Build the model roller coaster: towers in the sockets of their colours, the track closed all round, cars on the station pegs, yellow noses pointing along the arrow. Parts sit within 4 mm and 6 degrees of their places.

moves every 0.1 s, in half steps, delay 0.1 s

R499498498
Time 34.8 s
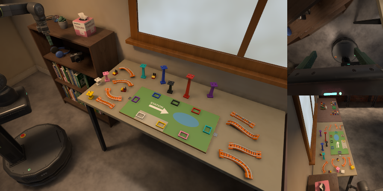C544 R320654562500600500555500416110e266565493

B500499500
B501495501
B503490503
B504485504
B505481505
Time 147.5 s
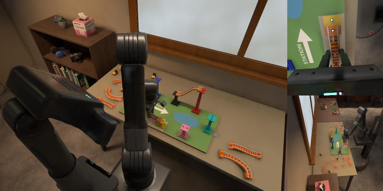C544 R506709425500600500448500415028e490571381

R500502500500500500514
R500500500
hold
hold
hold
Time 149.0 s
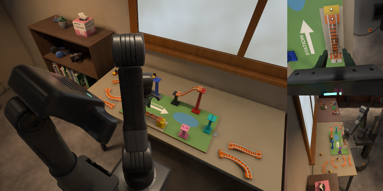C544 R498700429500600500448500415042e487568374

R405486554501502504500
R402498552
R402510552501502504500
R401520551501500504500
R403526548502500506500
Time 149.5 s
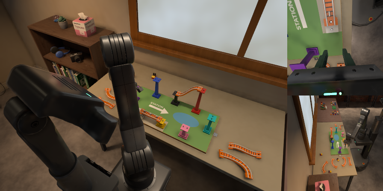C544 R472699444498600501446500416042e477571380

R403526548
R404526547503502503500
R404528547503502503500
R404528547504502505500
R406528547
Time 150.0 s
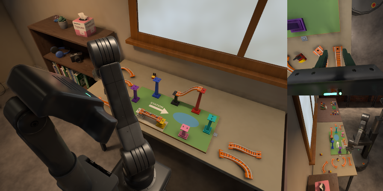C544 R445706458496600503446500416042e463580392

R419524540
R437520531
R464516517
R486514507
R496508501501500502500
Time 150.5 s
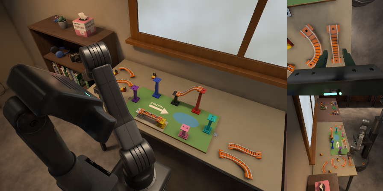C544 R428713466495600504445500416042e452590400

hold
hold
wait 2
R502504499
R502512499
R500522500501500502500
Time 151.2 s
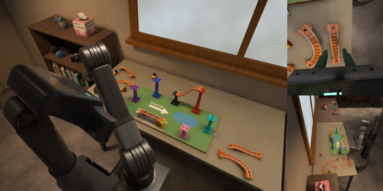C544 R428714467494600504445500416042e452591401

R500530500
R500536500
R499534498
R499526498
R500514500502500499460
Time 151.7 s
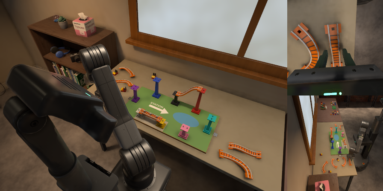C544 R427722467493600504445500416042e449595404

R500508500502500499460
R501504497500500500460
R501500497500500500464
hold
hold
hold
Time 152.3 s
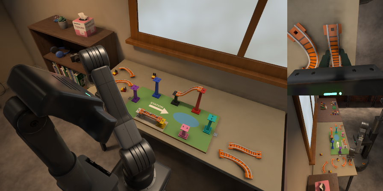C544 R427725467494600504445500416028e448596405

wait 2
R501490497
R503482497
R510476492
R522474486
R546464473
R566454459
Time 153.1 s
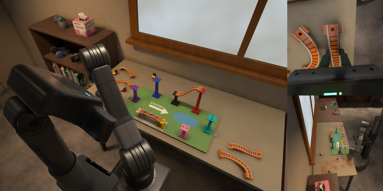C544 R429720466494600505445500416028e451593403

R580448452498500501500
R585448448497500499500
R587450447496500495500
R589452447495498493500
R594458447495498493500
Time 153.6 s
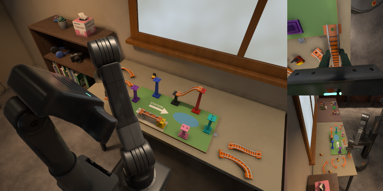C544 R450707453495600503445500416028e465579391

R598464448495500493500
R600472447495500493500
R601474449495498491500
R601474449495498491500
R601472449495500491500
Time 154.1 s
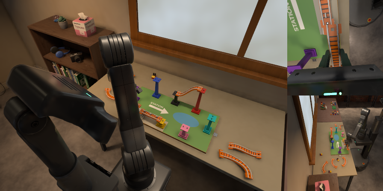C544 R476698439500600499447499416028e478570378

R601470449495500491500
R599468449495500493500
R598472448495498493500
R600478447497498491500
R599492445497500491500
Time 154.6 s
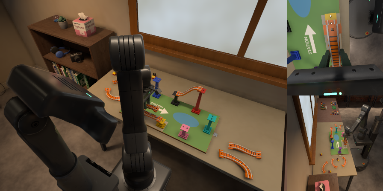C544 R503690425506600495447499415028e488566365

R599506445495500491500
R597524446495498491500
R592538448497498491500
R575544456
R556540467499500496500
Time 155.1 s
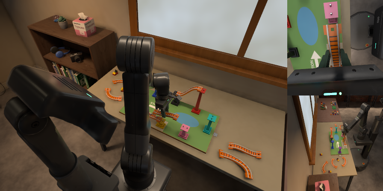C544 R529694410513599492448500415028e494565362

R534532481
R514522493
R504510499
hold
hold
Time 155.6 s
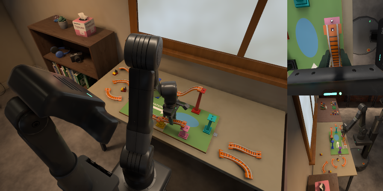C544 R537701405515598491448500415028e499567369

R500504500
R500508500
R500514500
R499518498
R499516498501500497500
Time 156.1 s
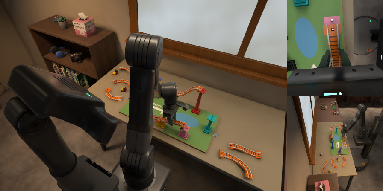C544 R537704406515598491448500415028e500568371

R499512498
R500514500500500500500
R502520499
R502522499500500500500
R501524497
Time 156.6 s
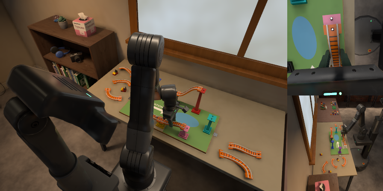C544 R537706406515599491448500415028e501569374

R502526499
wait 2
R502514499
R502502499500500500514
R499500498
hold
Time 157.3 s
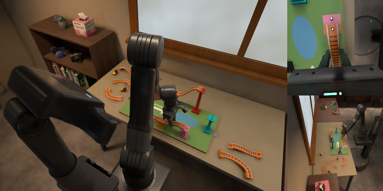C544 R537706406515598491448500414028e501569374

hold
R500498500
hold
R500496500
R498488501
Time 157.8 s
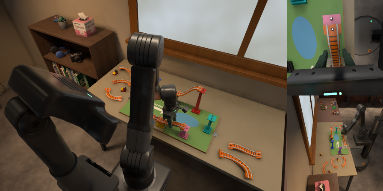C544 R537706405515598491448500414042e501569374

R498476501
R499472498
R506470494
R525458482
R547444470500502500500
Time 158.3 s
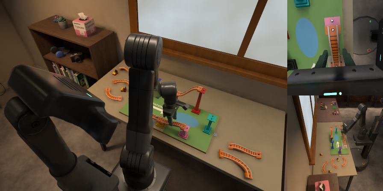C544 R537701405515598491448500414042e499567368

R565446457499506504500
R579458448501508508500
R590478444502510510500
R594498443502512510500
R592516443502512510500
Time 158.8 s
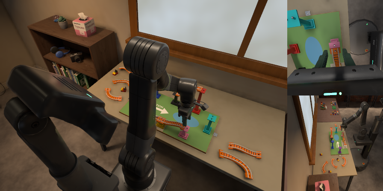C544 R556689394509599492444498417042e502565356

R592524443502512510500
R592530443502514510500
R591536446503514509500
R590538448503512509500
R589538447503512509500
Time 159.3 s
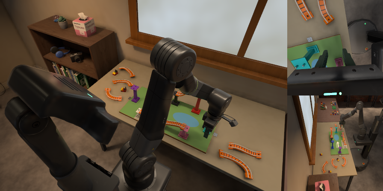C544 R578694380499600494435494424042e522570360

R589538447503514509500
R590536448505512509500
R588536449505512509500
R584534450505512509500
R574530456502508506500
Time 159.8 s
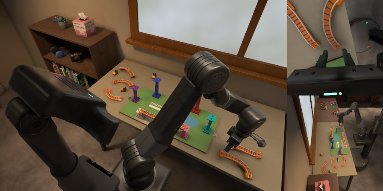C544 R605706365487599500427491433042e547581359

R556524467501504504500
R531520480
R510516492
R499508498
hold
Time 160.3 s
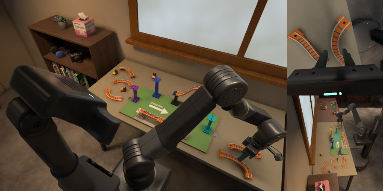C544 R618713357483599502424489435042e560590356

hold
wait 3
R496498501
hold
R496498499
hold
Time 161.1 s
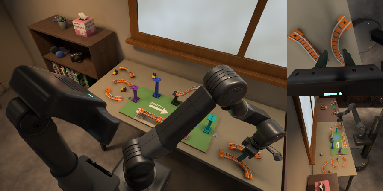C544 R618713357484599502425489435042e560590356

hold
R497504499
R496510499
R494520502
R492530503
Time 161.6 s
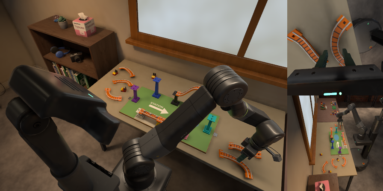C544 R618715357484599502425489435042e561591356

R492536501501502497500
R494534500
R494524500500500500500
R494514500500500500460
R496506499500500500460
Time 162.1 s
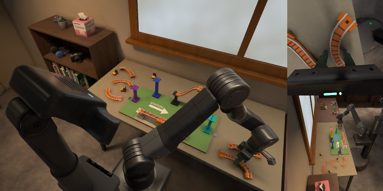C544 R616723357484599503424490436042e564594357

R497502499500500500460
R499500498500500500460
hold
hold
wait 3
R498486501
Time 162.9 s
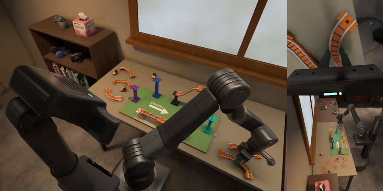C544 R616724357484599503424490436029e565595357

R494468502
R486442507499494498500
R474424516499488498500
R458420526499480496500
R445428535499470496500
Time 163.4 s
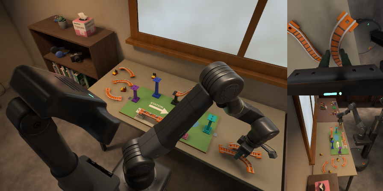C544 R613710360485599501428490431029e557588357

R441440536498466494500
R445452535498464494500
R445460535498464494500
R441464538500462494500
R438468540501462496500
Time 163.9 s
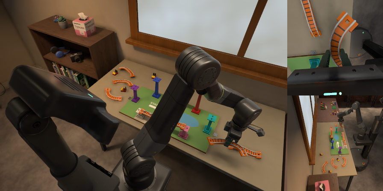C544 R599698369491599496451492413029e538576359

R438470540501464496500
R438474541502464495500
R438478541502464495500
R437480542502464495500
R437480542504464494500
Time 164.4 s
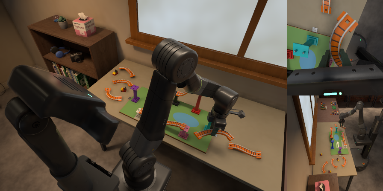C544 R581690381498600495486495401029e520569359

R437482542504464494500
R435484543504464494500
R435486543504462494500
R435486543504462494500
R435486543507464495500
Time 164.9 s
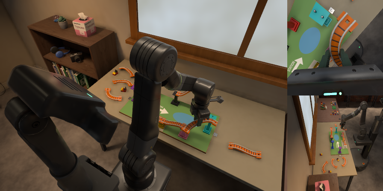C544 R564685393506600499521498402029e505565355

R435486543507464495500
R437486544507464495500
R435486545505464496500
R435484545506464498500
R435484543508464497500
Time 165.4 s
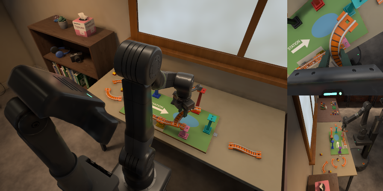C544 R546682405510599507553500415029e496563349

R435484543508464497500
R435484543508464497500
R435484545508462497500
R435484545508462497500
R435486545508464499500
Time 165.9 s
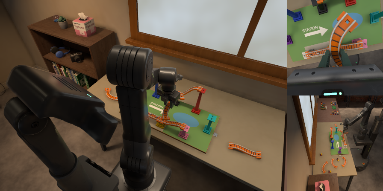C544 R529678417509598516579503439029e491562343

R433486543508464499500
R433488543506464500500
R433492543506464500500
R431498544507462502500
R431500544507462502500
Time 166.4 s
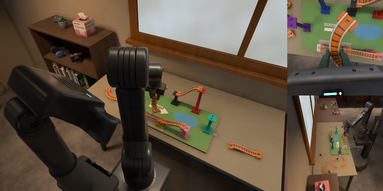C544 R510675429504597525595504469029e490562343

R433504543507464502500
R432510542507464502500
R432516542507464502500
R433524539507464502500
R431536540508464504500
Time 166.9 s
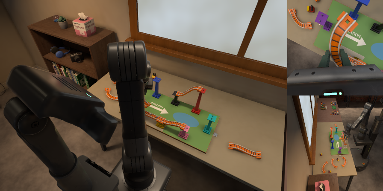C544 R492678441493595530600506504029e488563351

R431546540506466504500
R440560534503474503500
R454568527503482503500
R474556516
R491536505
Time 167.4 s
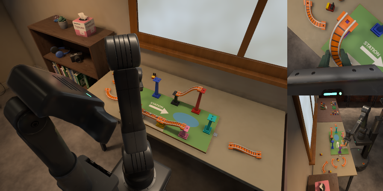C544 R476693450483594531596508528029e483567369

R501518497
hold
hold
hold
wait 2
R503498497500498500500
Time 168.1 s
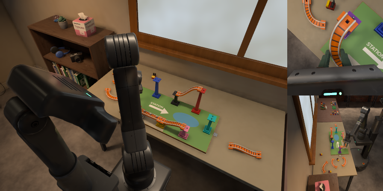C544 R476696450483594531596508528029e482569374

hold
hold
hold
R501504497
R501508497
R501514497500502500500
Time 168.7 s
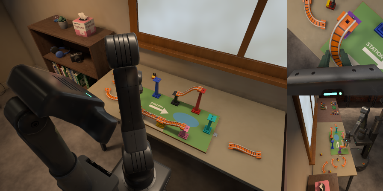C544 R476697450483594531595508529029e482569374

R501516497
R502514499
R502512499
R499512498
R499514498501500502500
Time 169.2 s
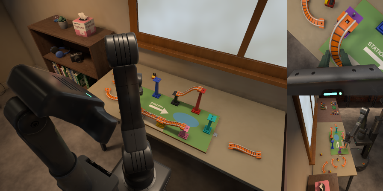C544 R476700450483594531596508528029e481570377

R500514500499500504500
R498516501498500505500
hold
hold
R499508498499500503500
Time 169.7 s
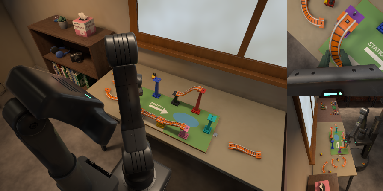C544 R476701450483594531596508528029e481570379

R500502500500500500514
R500500500
hold
hold
hold
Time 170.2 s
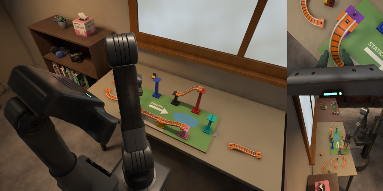C544 R476701450484594531596507528043e481570378

R501498497
R501496497
R504486494
R505472490
R497452486499498498500
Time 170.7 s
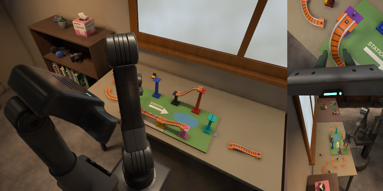C544 R476700450483594531596508528043e481570377

R483438487497494497500
R459438498494486494500
R437448514491480493500
R425476534490478491500
R423506547490478489500
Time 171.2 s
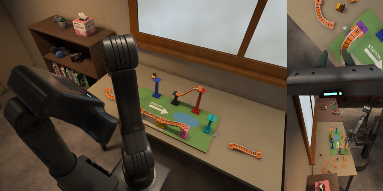C544 R466685450485596524592505538043e481567367

R429532556491476488500
R436548559492476490500
R441558560493476492500
R445560560495476493500
R447560560497476492500
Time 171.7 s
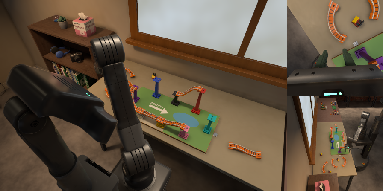C544 R448697466491599513582500558043e468576387

R449558559497476492500
R453554553498482494500
R462544543501488496500
R477532525
R491520510
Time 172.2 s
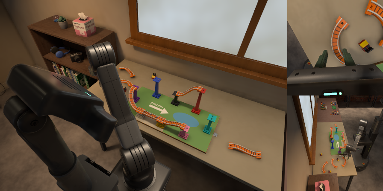C544 R435711481495599510571496571043e456592405

R499510503
hold
hold
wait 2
R499502498
R499510498500498500500
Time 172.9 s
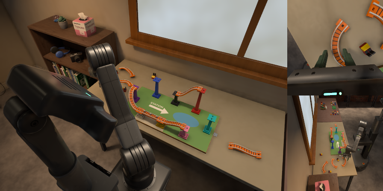C544 R435713481495599510571496571043e455594407

R500522500
R500530500
R498534501
R498532501
R501524502
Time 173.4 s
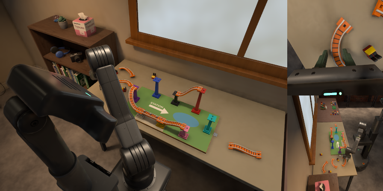C544 R434721482495599510570496571043e453598410

R500514500500500500460
R499506498500500500460
R499504498500500500460
hold
R501500497501500502470
